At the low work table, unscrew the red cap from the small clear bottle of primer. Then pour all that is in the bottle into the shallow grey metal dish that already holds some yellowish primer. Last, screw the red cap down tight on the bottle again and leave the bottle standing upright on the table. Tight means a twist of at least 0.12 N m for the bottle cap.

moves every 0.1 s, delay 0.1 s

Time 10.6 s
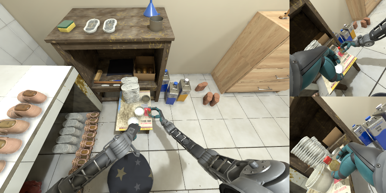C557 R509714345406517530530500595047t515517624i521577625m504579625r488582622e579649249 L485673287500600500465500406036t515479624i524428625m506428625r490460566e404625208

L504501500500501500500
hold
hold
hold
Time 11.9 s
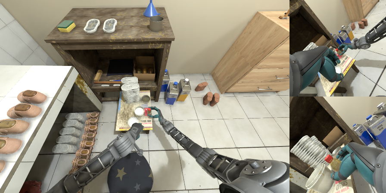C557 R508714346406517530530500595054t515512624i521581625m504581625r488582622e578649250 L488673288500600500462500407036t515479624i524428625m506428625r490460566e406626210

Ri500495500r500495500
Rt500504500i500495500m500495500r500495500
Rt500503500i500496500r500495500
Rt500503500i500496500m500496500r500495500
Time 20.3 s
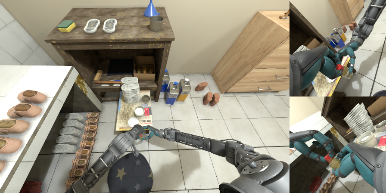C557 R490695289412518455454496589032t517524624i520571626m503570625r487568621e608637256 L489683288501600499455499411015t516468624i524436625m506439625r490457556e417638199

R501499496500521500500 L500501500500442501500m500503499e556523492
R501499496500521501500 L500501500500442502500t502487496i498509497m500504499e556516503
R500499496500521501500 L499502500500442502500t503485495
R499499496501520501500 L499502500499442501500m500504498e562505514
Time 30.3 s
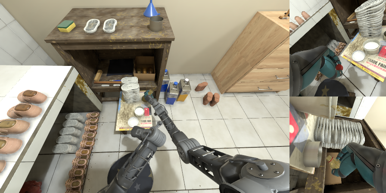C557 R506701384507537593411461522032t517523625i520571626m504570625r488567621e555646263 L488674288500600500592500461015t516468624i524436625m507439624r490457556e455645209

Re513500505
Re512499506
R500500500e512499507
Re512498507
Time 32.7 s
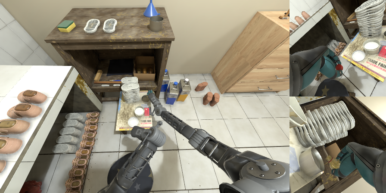C557 R510704384500562578441437550032t517523625i520571626m504570625r488567621e571643272 L489674288500600500592500461015t516468624i524436625m507439624r490457556e455645209

R503502498490507516500
R502502498490507516500
R503501498490507517500
R503499498491507517500
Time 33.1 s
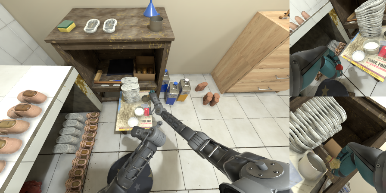C557 R511706383491572568464434566032t517523625i520571626m504570625r488567621e569644269 L489674288500600500592500461015t516468624i524436625m507439624r490457556e455645209

R504497498491508516500
R504497498491508516500e495505488
R502497497490507516500e500503492
R502496498491507516500e505501496 Lt501484495m499504499
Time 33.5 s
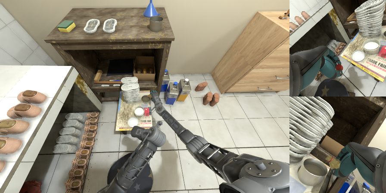C557 R512705382480578560488438577032t517523625i520571626m504570625r488567621e567646264 L489674288500600500592500461015t516468624i524436625m507439624r490457556e455645209

R501495497491507517500e508500497
R501496496490507517500e508501497
R500496495490507517500e508501497
R499496495490507516500e508500498
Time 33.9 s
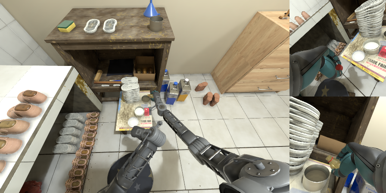C557 R512703380467579551509448585032t517523625i520571626m504570625r488567621e570647262 L489674288500600500592500461015t515468624i524436625m506439625r490457556e455645209

R499496490491506516500
R498495484493506516500 Lt502486495
R499496472497506514500e509506473
R499496459500506513500e514507465
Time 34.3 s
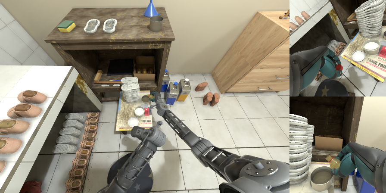C557 R511701376453576545527463589032t517523625i520571626m504570625r488567621e573647259 L489674288500600500592500461015t515468624i524436625m506439625r490457556e455645209

R499497448502505512500e520505460 Lt502484495
R499496445504505512500e524502461 Lt503482494i498512496m500506497
R499496445505505512500e519500460 Li497513496
R498495445505505512500e517498462
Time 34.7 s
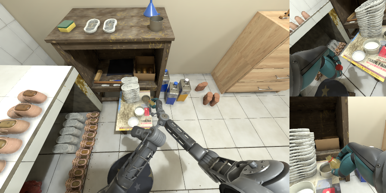C557 R511699358445566550540468586032t517523625i520571626m504570625r488567621e581649244 L489674288500600500592500461015t515468623i524437625m506439625r490457556e455645209

R496495444505505512500e518495466
R496496444505505512500e516494469
R497496445505505512500e513493470
R498495445504505512500
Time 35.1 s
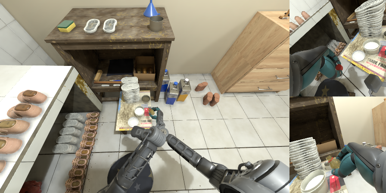C557 R510697335439553559552471581032t517523625i520571626m504570625r488567621e588648230 L489674288500600500592500461015t515468624i523436625m506439624r490457556e455645209

R494496446504505512500e507494477
R488498448505506512500e502497487
R480500451506509512500e492502499 L500501500
R472502453506511513500e480507506 L499504501e495499503
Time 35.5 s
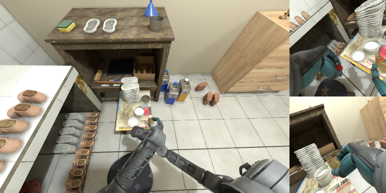C557 R508695313436539566562476574032t517523625i520571626m504570625r488567621e591645220 L489674288500600500592500461015t515468624i523436625m506439624r490457556e455645209

R466503455505512513500e466509503 L499507501e493498504
R464504457505512513500e455508494 L498509501e492498504
R468503462505511511500 L499510499e494499502
R475502469504508508500 L500510499e494499502
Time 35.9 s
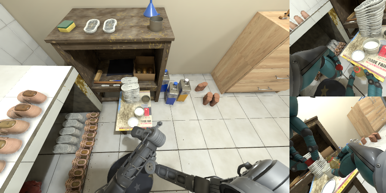C557 R496695295442523579577484561032t517523625i520571626m504570625r488567621e579648220 L488677288500600500592500461015t515468624i523436625m506439624r490457556e453645210

R485501482502505505500 L501507500e496499502
Lt501482494m501504499
R500500501
hold
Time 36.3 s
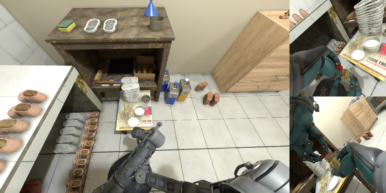C557 R489695286448515584583488554032t517523625i520571626m504570625r488567621e568649217 L488680288500600500592500461015t515468624i523436625m506439624r490457556e452644211

Lt502483495i499512496m500505498
L502500497501500501500
R500500500 L505500495t502485495e498499502
R501500500499500499500 L506502496501500501500t502486495i498511496m500504498e496498504
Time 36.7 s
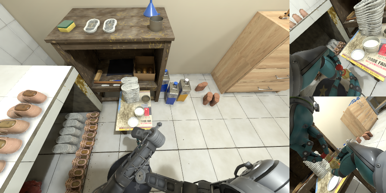C557 R489695286448515584583488554032t517523625i520571626m504570625r488567621e568648217 L489680288500600500592500461015t514468624i523436625m507439625r490457556e452644211

L503504499501500501500t502487496i498510497e494497505
L500505500t502487496m500503499e497499501
L499505500500502500500t503485496i498510497m500504499e500501497
L500505499500503500500t503485495i498511496m500504498e500502495
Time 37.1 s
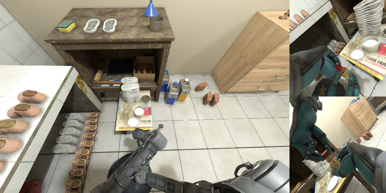C557 R489695286448516584583488554032t517523625i520571626m504570625r488567621e568648217 L490681287498600502592502461016t514468624i523437625m507439625r490457556e450644212

L500505499500504500500e498502496
L500504500500508500500
L499503500500513500500
L499501499500512500500t502483494i499512496m499505498
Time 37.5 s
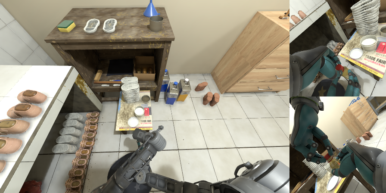C557 R489695286448516584583488554032t517523625i520571626m504570625r488567621e568648217 L490683287498600502589502455016t515468624i523436625m507439624r490457556e449644210

Lt502481494i498513496m499506498
Lt501481493
hold
Lt501482494
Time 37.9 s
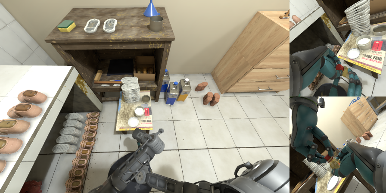C557 R489695286448516584583488554032t517523625i520571626m504570625r488567621e568648217 L490683286499600502584502445015t516467624i523436625m506439624r490457556e446644209

Lt501483494
L499500500500503500500t501489497i499509498m500503499
L499500500499510499500t500497500i500502500m500501500
R500500501500499500500 L499500501498520499500t500496499r500503510
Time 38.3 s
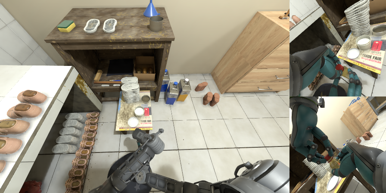C557 R489695286448516584583488554032t517523625i520571626m504570625r488567621e568648217 L490683286499600502583502444015t516467624i523436625m506439625r490457556e445644209

R501499501500494500500 L499500501498533499500t501485496i499507498m500506498r500502508e463493497
R501499501500489500500 L499500501500545500500t501476491i499512496m500510495r500501503
R502500502500485500500 L500500501500553500500t501478492e443481495
R503500502500482500500 L501500500500557500500t500480493m500509496
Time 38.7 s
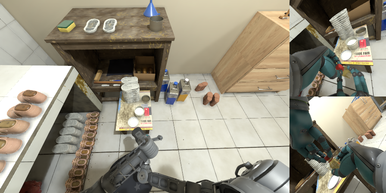C557 R489695286442517580579488560032t517523625i520571626m504569625r488567621e573648218 L490683287500600500553500415015t516467624i524435626m505440625r490459563e432642207

R503500503500481500500 L501499501500559499500t500481493r500500497e444468503
R503499503500482500500 L501498501500559499500m500508497
R502499504500483500500 L501498501500557499500t501482494i498510497m500507497r500499497
R502500503500483500500 L501498501500555498500r500499498e469455525
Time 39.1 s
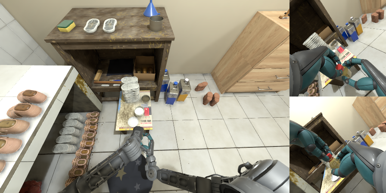C557 R490695287424517563561488578032t518523625i520571626m504569625r488566621e586647223 L490684286498600500474499403014t516467624i524436625m505440624r490459559e410630209

R502500503501485500500 L502499501500549498500t500483494r500499498
R502500503501487500500 L502498502500543499500i498509497r500499498
R501500503500488500500 L502499501500540499500t500484495m501506498
R501500503500488500500 L501499501500539499500
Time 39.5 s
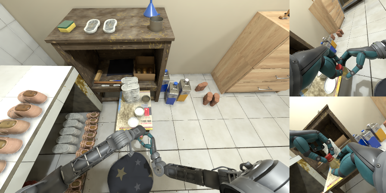C557 R490695287412516545544488589032t518523625i520571626m504569625r488566621e595645231 L490684286499600500418499442014t516467624i524436625m505440624r490458556e401614219

R501500502500488500500 L501499500500539500500
R501500503500487500500 L502499500500541500500
R501500503500485499500 L502499499499546500500
R501500504500484499500 L503500499499552499500t500485495
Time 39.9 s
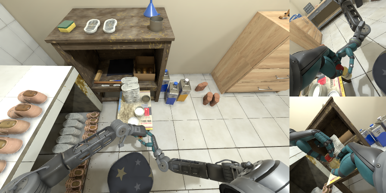C557 R490695287406516530528488595032t518523625i520571626m504569625r488566621e601643238 L489684287499600501400499494015t516467624i524435625m506439625r490457556e405608229

R501500505500483500500 L503499499500557499500i499508497
R500500505499483500500 L503500499500559500500i499508498m500506498e546493535
R500500504499484500500 L502500499500560501500
R500500503500486500500 L501500498500560501500e550496526
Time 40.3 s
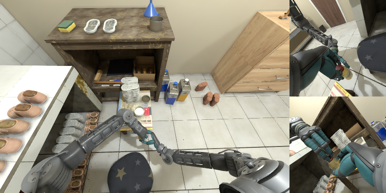C557 R491695287402516507505488599032t517523625i520570626m504569625r488566621e606639249 L490684287500600501424500565015t516468624i524436625m506440625r490457556e420608241

R500500503500489500500 L501501497500560501500e548504515
R500501502500492500500 L500501497500557501500t497486496m500503498e542508508
R500500501499495500500 L500501497500538501500t494487496m500501499
L498501498500516501500i499507498m500498500
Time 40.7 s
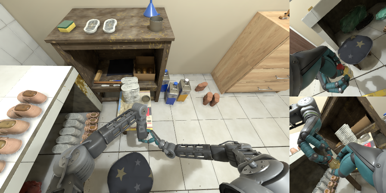C557 R491695287402517492489487599032t517522625i520570626m504569625r488566620e608636258 L490684287501600500496500600013t519468624i524435626m506444624r490457556e439608248

Lt498489497m500500499
L496500500t499490497m500501500
R500500501 Lt499492498i500505499m500501500
Lt500497499i500502499m500500501
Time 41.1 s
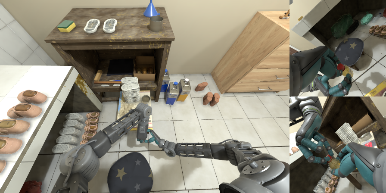C557 R490695287402517490487488598032t517522625i520570626m504569625r488566620e608636259 L490684286501600500510500599013t516467624i523435626m506443623r490457556e441608249

Lt500501500i500499500m500498500
L499501500t500502500i500497500m500496500
Lt500504500i500495500m500494500
Lt500505500m500490501r500501504
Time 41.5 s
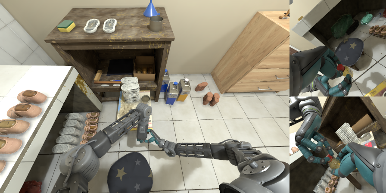C557 R491695287402517490487488599032t517523625i520570626m504569625r488566621e608636259 L490684286501600500510500599017t515470625i523434626m506442623r490457556e441608249

Lt500505500i500499500r500501505
Lt500503500m500495501r500500507
Lt500504500i500498500m500495501r500501506
R500501499500501500500 L500497500m500495501r500501505
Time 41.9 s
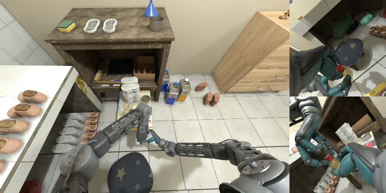C557 R491695288402517490488488599032t517523625i520570626m504569625r488566621e608636259 L490684286500600500510500599029t515475625i523431626m506433624r490458560e441608249

R500503500500503500500 L500493500t500503500r500502503
R503505504500504500500 L499489500r500501502
R506506509500505500500 L498486500
R513507519 L495486498
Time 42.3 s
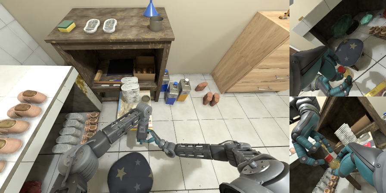C557 R491696288402516493491488599032t517523625i520570626m504569625r488566621e608636258 L490682286500600500510500599035t515478625i523428626m506428625r490460566e440607249

R518506528 L491487496
R523505536 L484489492
R523505537500499501500e502490522 L478490490e472493494
R523506537e500490523 L473493487500501501500e469488494
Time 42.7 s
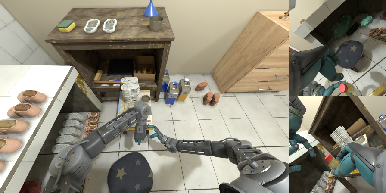C557 R498699298401517496494488599032t517523625i520570626m504569625r488566621e608635261 L486676284500600500510500599036t515479624i523428626m506428625r490460566e434606248

R521506537 L471493486e469487493
R517506538500499500500 L471494486
R513506540 L473493487
R506506542500499500500 L477495489
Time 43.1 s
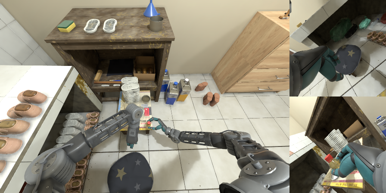C557 R506701314401516494492488599032t517523625i520570626m504569625r488566621e608631270 L475673279500600501511499599036t515479624i523428626m506428625r490460566e421602245

R500506543500499500500 L482495492
R497506544500499500500 L490497495
R497507543
R499509539499501500500 L500500500
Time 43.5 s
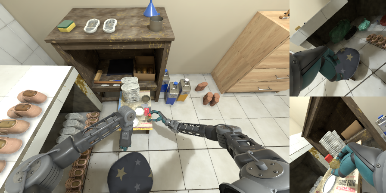C557 R507704331401515493491488599032t517523625i520570626m504569625r488566621e599632277 L468671275500600500511500599036t515479624i523428626m506428625r490460566e414601241

R499511532499502500500
R499512520500504500500
R498512510500505500500
R500509503500504500500
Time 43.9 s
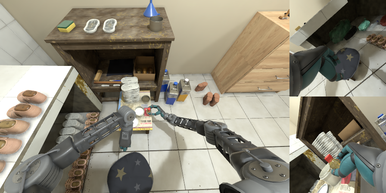C557 R507707344401515494492489599032t517523625i520570626m504569625r488566621e587635281 L468671275500600500511500599036t515479624i523428626m506428625r490460566e414601240

hold
Rt502535487r500499500
hold
R500500500
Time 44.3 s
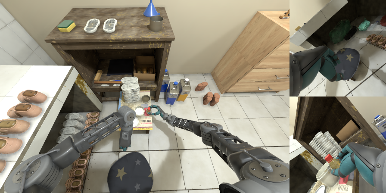C557 R507710346401514498496488599032t517523625i520570626m504569625r488566621e583636280 L468672275500600500511500599036t515479624i523428626m506428625r490460566e414601241

hold
hold
R499500499
hold
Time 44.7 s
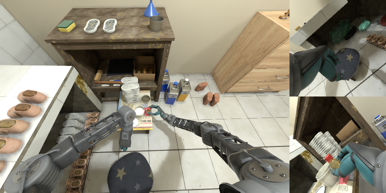C557 R507710346401514498496488599032t517523625i520570626m504569625r488566621e584636280 L468671275500600500511500599036t515479624i523428626m506428625r490460566e414601241

hold
hold
R500503500500500499500
R500506500499500498500
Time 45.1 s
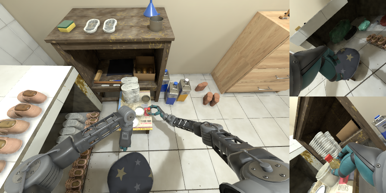C557 R506710345401515498496488599032t517523625i520570626m504569625r488566621e584636280 L468671275500600500511500599036t515479624i523428626m506428625r490460566e414601241

R500508500499500497500
R499508500499500497500
R499507501499501497500
R500506501
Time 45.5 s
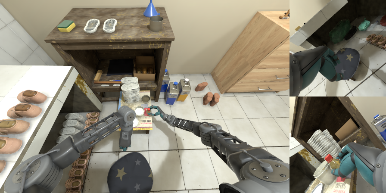C557 R507713345402518498496490599032t517523625i520570626m504569625r488566621e582637280 L468671275500600500511500599036t515479624i523428626m506428625r490460566e414601241

R500504500
R500503500
hold
R500501500
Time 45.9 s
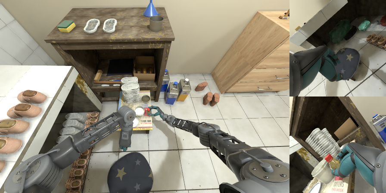C557 R506715346402519499497490599032t517523625i520570626m504569625r488566621e580637280 L468671275500600500511500599036t515479624i523428626m506428625r490460566e414601241

hold
hold
Rt500519495i500489497m500494498
Rt500499500i500499500m500499500r500499500
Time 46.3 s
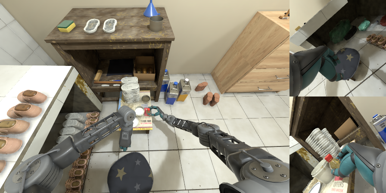C557 R506715346402519499497490599032t518523625i520570626m504569625r488566621e580637280 L468672275500600500511500599036t515479624i523428626m506428625r490460566e414601241

Rt500498500i500502500m500502500r500502500
Rt500496500i500504500m500504500r500505500
Rt499491499i500510499m500511499r500512500
Rt498490499i500510499r500511501
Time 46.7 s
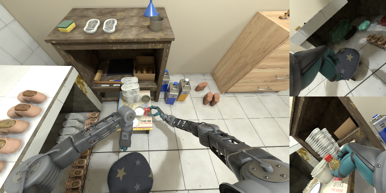C557 R506715346402520499497490599037t518520625i520572626m504571625r488568621e580637280 L468672275500600500511500599036t515479624i523428626m506428625r490460566e414601241

Rt498495500i501505500m500506500r500508501
Rt498500500
R503499500t498494500i501506500m500507500r500510500
R508497500t499494500
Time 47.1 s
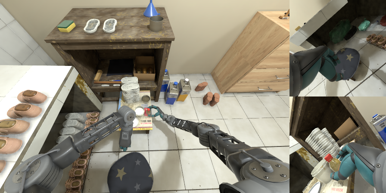C557 R506715346402520499497490599053t516512624i521581625m504580625r488579622e580637280 L468671275500600500511500599036t515479624i523428626m506428625r490460566e414601241

R515495500i500506500
R521493501
R526489501
R529484500
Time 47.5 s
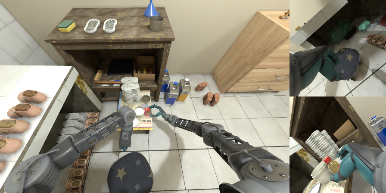C557 R512713346402520499497490599065t515506624i521587625m504587625r488588622e586636280 L468671275500600500511500599036t515479624i523428626m506428625r490460566e414601241

R531477500
R532472500e542475504
R530471501
R524476501
